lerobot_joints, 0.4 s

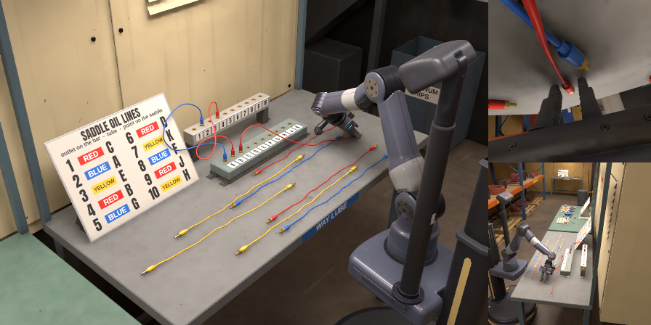R joints 7 40 79 -48 71 -69, 526 -211 876, -9 -70 -71, 99 -13 0, 24. Torso joints 368. Base. Camera -729 1206 1937, 68 -49 -54, -59 -81 0
{"j1.pos": 6.5, "j2.pos": 39.6, "j3.pos": 79.3, "j4.pos": -48.3, "j5.pos": 70.5, "j6.pos": -68.5, "grip.pos": 22, "t1.pos": 368.3, "forward.pos": 0.0, "left.pos": 0.0, "turn_left.pos": 0.0}

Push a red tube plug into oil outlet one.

{"j1.pos": 6.5, "j2.pos": 39.7, "j3.pos": 79.7, "j4.pos": -48.7, "j5.pos": 70.1, "j6.pos": -67.9, "grip.pos": 0, "t1.pos": 368.1, "forward.pos": -0.1, "left.pos": -0.1, "turn_left.pos": 0.0}
